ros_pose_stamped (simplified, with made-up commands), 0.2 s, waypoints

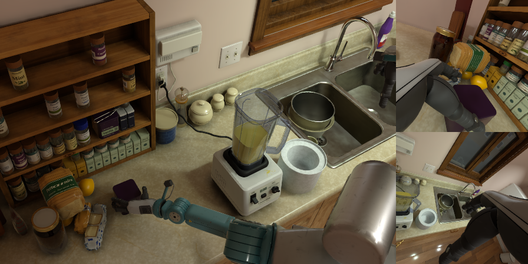R 346 12 770, 0 0 -100, 100 0 0, 96, tips 15 -12 123, 21 106 124, 4 106 125. L 325 651 98, 66 60 -45, 68 -74 -1, 96, tips 15 13 123, 21 -106 124, 4 -106 126. Camera -484 308 1391, 67 10 -74, 22 -97 7
right_pose: {position: {x: 0.3463, y: 0.0115, z: 0.7696}, orientation: {x: -0.707, y: -0.707, z: -0.001, w: 0.001}}
right_gripper: {position: 0.0960}
right_thumb: {thumb_x: 0.0150, thumb_y: -0.0120, thumb_z: 0.1231}
right_index: {index_x: 0.0212, index_y: 0.1056, index_z: 0.1243}
right_middle: {middle_x: 0.0040, middle_y: 0.1063, middle_z: 0.1253}
left_pose: {position: {x: 0.3246, y: 0.6515, z: 0.0978}, orientation: {x: -0.795, y: -0.307, z: -0.486, w: 0.192}}
left_gripper: {position: 0.0960}
left_thumb: {thumb_x: 0.0149, thumb_y: 0.0125, thumb_z: 0.1228}
left_index: {index_x: 0.0211, index_y: -0.1058, index_z: 0.1242}
left_middle: {middle_x: 0.0040, middle_y: -0.1059, middle_z: 0.1255}

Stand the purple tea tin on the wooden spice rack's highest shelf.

right_pose: {position: {x: 0.3465, y: 0.0119, z: 0.7694}, orientation: {x: -0.707, y: -0.707, z: -0.001, w: 0.001}}
left_pose: {position: {x: 0.3259, y: 0.6519, z: 0.0657}, orientation: {x: -0.761, y: -0.303, z: -0.532, w: 0.214}}
left_index: {index_x: 0.0210, index_y: -0.1051, index_z: 0.1246}
left_middle: {middle_x: 0.0041, middle_y: -0.1060, middle_z: 0.1255}
